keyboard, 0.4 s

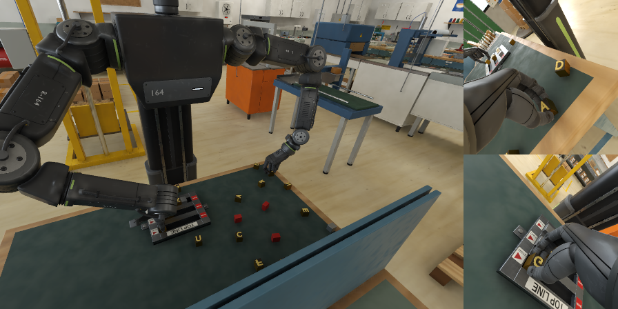R -193 578 470, 6 100 -2, -48 5 88, 19, tips 14 22 105, 20 54 105, 5 53 106, -8 36 47, -18 35 43. L 208 591 795, 0 100 0, 97 0 24, 19, tips 13 -22 105, 20 -54 106, 5 -55 105, -8 -34 53, -18 -33 48. Base. Camera 1474, 3 54 84, 100 -5 0

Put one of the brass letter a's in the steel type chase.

R> a3 f4 s3 i1 j1 x15 L> r21 x15 thumb -1 -2 0 index 0 2 -1 middle 0 2 0 ring 0 0 -1 little 0 0 -1
